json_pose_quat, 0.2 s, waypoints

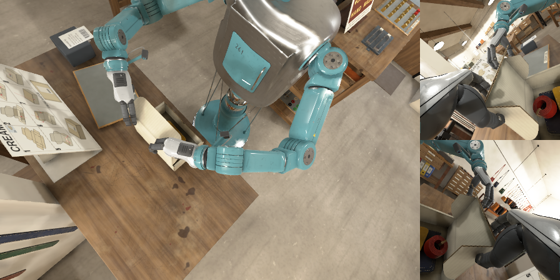R 614 -79 195, 19 31 -93, 49 79 36, 52, tips 15 13 124, 21 80 125, 5 81 125. L 612 91 197, 20 -31 -93, -50 78 -37, 53, tips 15 -13 124, 21 -80 125, 4 -81 125. Base. Camera 716 245 822, -35 -14 -93, -71 68 16
{"right": {"position": [0.614, -0.079, 0.195], "rotation": [0.049, 0.269, 0.945, 0.178], "gripper": 0.052, "thumb": [0.015, 0.013, 0.124], "index": [0.021, 0.080, 0.125], "middle": [0.005, 0.081, 0.125]}, "left": {"position": [0.612, 0.091, 0.197], "rotation": [0.052, -0.275, 0.943, -0.181], "gripper": 0.053, "thumb": [0.015, -0.013, 0.124], "index": [0.021, -0.080, 0.125], "middle": [0.004, -0.081, 0.125]}, "base": [0.000, 0.000, 0.000]}

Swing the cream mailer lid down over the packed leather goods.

{"right": {"position": [0.597, -0.076, 0.192], "rotation": [0.048, 0.265, 0.946, 0.181], "gripper": 0.038, "thumb": [0.018, 0.018, 0.124], "index": [0.021, 0.081, 0.125], "middle": [0.004, 0.081, 0.125]}, "left": {"position": [0.595, 0.090, 0.194], "rotation": [0.049, -0.282, 0.940, -0.188], "gripper": 0.037, "thumb": [0.019, -0.020, 0.124], "index": [0.021, -0.081, 0.125]}}
